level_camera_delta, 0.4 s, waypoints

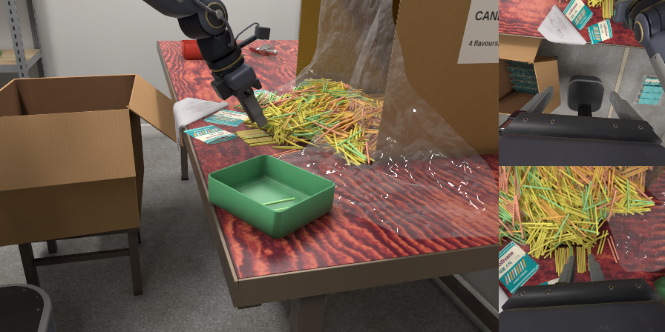R 24 274 840, 47 87 17, 40 -4 -91, 24. L -252 15 906, 0 100 0, 24 0 -97, 110. Camera 327, 1 41 91, 100 -3 0

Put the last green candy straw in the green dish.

R498536512499498499500 L500500500
